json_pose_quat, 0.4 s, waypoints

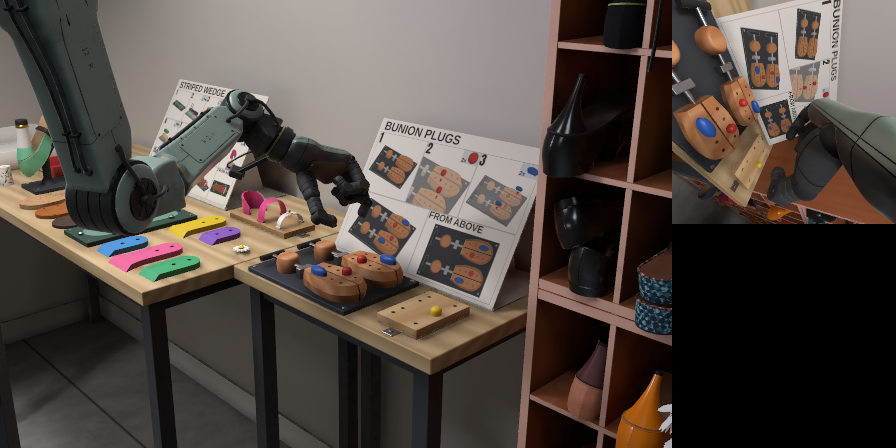R 609 -39 159, -10 -68 -73, 99 -16 1, 34, tips 20 20 134, 21 93 135, 7 52 89, -14 49 79. Camera -414 -841 597, 73 60 -32, 63 -78 -1
{"arm": {"position": [0.609, -0.039, 0.159], "rotation": [0.242, 0.708, 0.603, -0.278], "gripper": 0.034, "thumb": [0.020, 0.020, 0.134], "index": [0.021, 0.093, 0.135], "middle": [0.007, 0.052, 0.089], "ring": [-0.014, 0.049, 0.079]}}

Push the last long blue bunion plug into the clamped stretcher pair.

{"done": true}
